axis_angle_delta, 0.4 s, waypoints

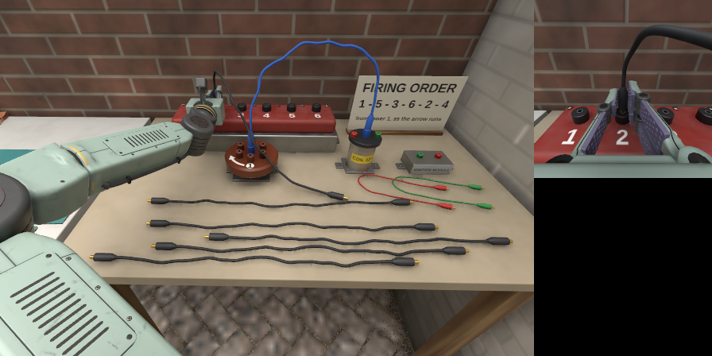R 960 198 1006, 100 4 -5, 4 -100 0, 15. Base. Camera 240 5 1308, 76 4 -64, 6 -100 0

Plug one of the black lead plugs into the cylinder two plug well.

position: 0.2 0.0 -2.1; rotation: -0.07 1.00 0.01 2.3; gripper: 0.0
base: 0.0 0.0 0.0
